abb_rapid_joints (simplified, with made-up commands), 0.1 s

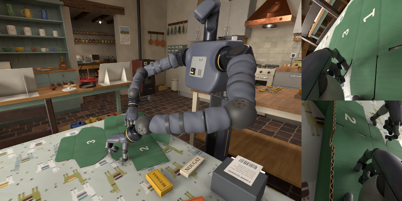R joints 65 36 -92 98 66 -38 0, 493 -39 -1, 1 1 -100, 43 90 2, 27, tips 16 18 106, 16 77 107, 6 44 74, -10 40 66, -22 39 60. L joints 55 40 -73 80 69 -29 -27, 638 157 5, 33 1 -95, -52 84 -17, 34, tips 15 -13 109, 15 -81 110, 6 -43 74, -10 -40 66, -22 -39 59. Torso joints 653. Base. Camera 699 728 433, -35 -88 -30, -93 38 -1
T_ROB_R: MoveAbsJ [64.5,36.3,-92.4,97.9,66.4,-38.2,0.2], v10, fine, tool0;
T_ROB_R: g_MoveTo 27.0;
T_ROB_R: Set_thumb [15.9,18.2,106.4];
T_ROB_R: Set_index [16.1,76.7,107.5];
T_ROB_R: Set_middle [6.2,43.7,74.5];
T_ROB_R: Set_ring [-9.8,39.9,66.4];
T_ROB_R: Set_little [-21.6,39.3,60.0];
T_ROB_L: MoveAbsJ [54.5,40.4,-73.4,80.0,69.2,-29.3,-26.6], v10, fine, tool0;
T_ROB_L: g_MoveTo 33.8;
T_ROB_L: Set_thumb [14.6,-13.2,109.3];
T_ROB_L: Set_index [15.2,-80.6,110.2];
T_ROB_L: Set_middle [6.1,-43.3,74.2];
T_ROB_L: Set_ring [-9.8,-40.1,66.1];
T_ROB_L: Set_little [-21.6,-39.0,59.3];
Set_torso [652.6];
Set_base [0.0,0.0,0.0];

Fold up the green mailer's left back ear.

T_ROB_R: MoveAbsJ [63.2,35.2,-93.4,95.3,66.8,-37.3,-1.2], v150, fine, tool0;
T_ROB_R: g_MoveTo 37.0;
T_ROB_R: Set_thumb [16.2,14.6,110.3];
T_ROB_R: Set_index [14.1,88.7,112.5];
T_ROB_R: Set_middle [6.3,43.7,74.6];
T_ROB_R: Set_ring [-9.9,40.0,66.7];
T_ROB_R: Set_little [-21.4,39.3,60.1];
T_ROB_L: MoveAbsJ [54.9,39.9,-73.4,79.4,70.0,-29.6,-27.2], v30, fine, tool0;
T_ROB_L: g_MoveTo 33.6;
T_ROB_L: Set_thumb [15.0,-13.4,109.5];
T_ROB_L: Set_index [14.9,-80.7,110.2];
T_ROB_L: Set_middle [6.0,-44.2,74.1];
T_ROB_L: Set_ring [-10.7,-40.2,65.8];
T_ROB_L: Set_little [-21.4,-39.1,59.3];
Set_torso [651.1];
